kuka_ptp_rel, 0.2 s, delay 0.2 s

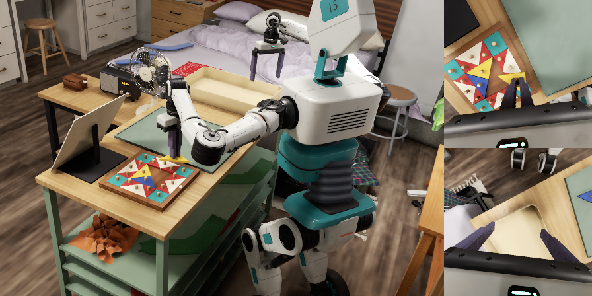R joints 107 11 -87 60 -79 104 -129, 544 -70 961, 0 0 -100, 0 100 0, 128. L joints 89 117 -76 124 -82 100 25, 225 503 857, 0 0 -100, 28 -96 0, 10. Torso joints 231. Base. Camera -965 1003 1687, 74 -43 -52, -46 -89 8

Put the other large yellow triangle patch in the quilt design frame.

R: PTP_REL {A1 -0.68, A2 0.45, A3 -0.22, A4 1.02, A5 -0.27, A6 -0.73, A7 0.41}
L: PTP_REL {A1 1.61, A2 2.86, A3 -3.99, A4 -2.92, A5 -2.30, A6 -1.22, A7 12.87}
L: GRIP(0.1)
SET_torso({t1 7.4})
